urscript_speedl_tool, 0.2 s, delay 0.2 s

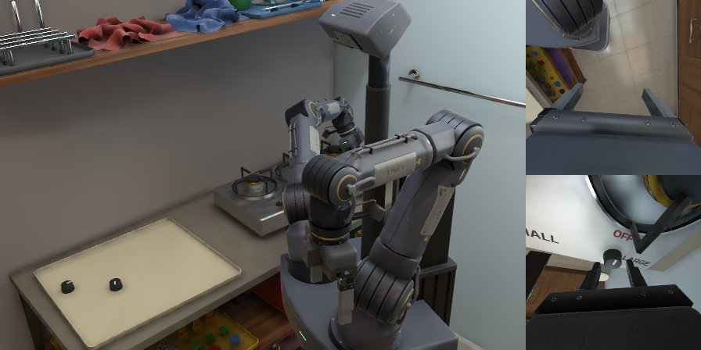R 318 866 1845, 39 90 -20, 45 0 89, 46. L 85 612 772, 0 100 0, 30 0 -95, 110. Base. Camera 1781, -2 44 90, 100 5 0

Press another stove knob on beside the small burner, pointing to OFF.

speedl(in_tool([0.029, -0.123, -0.109, -0.17, 0.05, -0.32]), a=5) # right
rq_move(127) # right
speedl(in_tool([0.002, 0.001, 0.000, 0.00, 0.00, 0.00]), a=5) # left
rq_move(0) # left
set_base([0.000, 0.000, 0.00])
